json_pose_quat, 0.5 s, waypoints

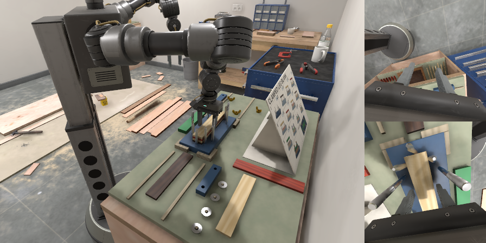R 416 -273 89, 0 0 -100, -65 76 0, 55. L 409 212 215, 0 0 -100, 98 20 0, 53. Base. Camera 104 -974 600, 23 81 -54, 96 -29 -2
{"right": {"position": [0.416, -0.273, 0.089], "rotation": [0.001, 0.344, -0.939, -0.001], "gripper": 0.055}, "left": {"position": [0.409, 0.212, 0.215], "rotation": [0.001, -0.632, -0.775, -0.001], "gripper": 0.053}, "base": [0.000, 0.000, 0.000]}

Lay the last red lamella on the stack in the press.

{"right": {"position": [0.425, -0.293, 0.154], "rotation": [0.001, 0.399, -0.917, -0.002], "gripper": 0.081}}
